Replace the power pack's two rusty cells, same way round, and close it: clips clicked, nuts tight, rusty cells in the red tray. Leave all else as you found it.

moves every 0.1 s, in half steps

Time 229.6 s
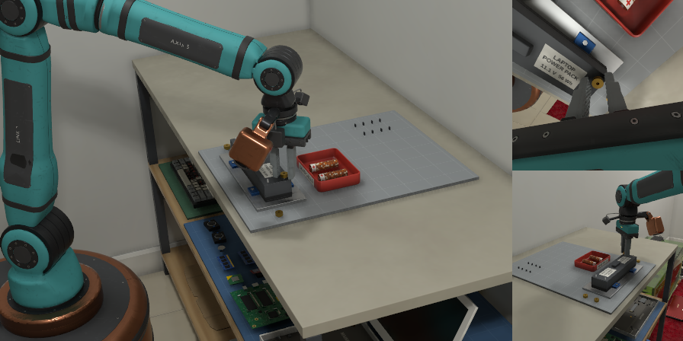C528 R500710644500600500597500476022

R498496501500354500500
R498498501500356500500
R497496502500356500500
R497498502502356499500
R498498501502354499500
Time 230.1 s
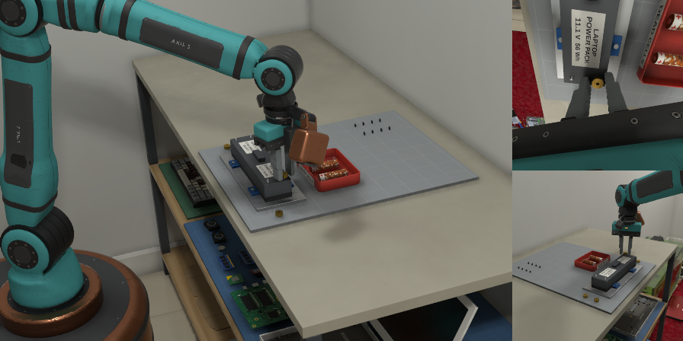C528 R500710644499600500572500569022

R498498501502354499500
R498498501500354497500
R498496501500354497500
R497496500500356497500
R497496500500356500500
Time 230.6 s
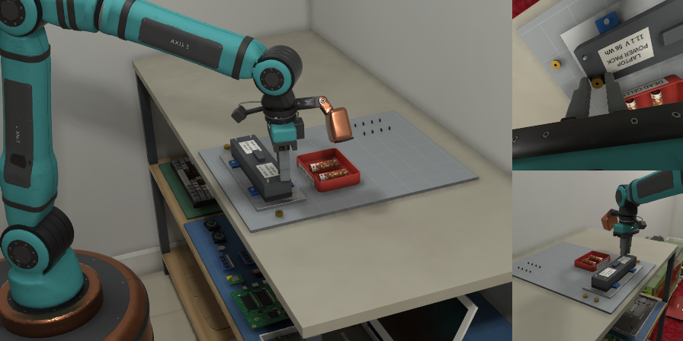C528 R500710644500600500489500599022

R498498501500356500500
R498498501500354500500
R498498501500354500500
R498498501500354500500
R498498501500354500500
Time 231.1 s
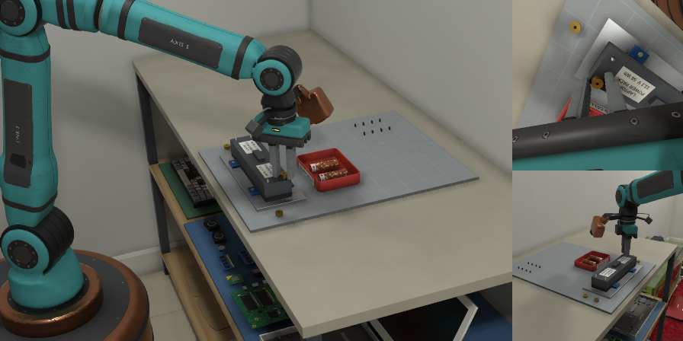C528 R500710644500600500406500534022

R498498501500354500500
R498496501500356500500
R498496501500356500500
R498496501501356502500
R498498501501396502478
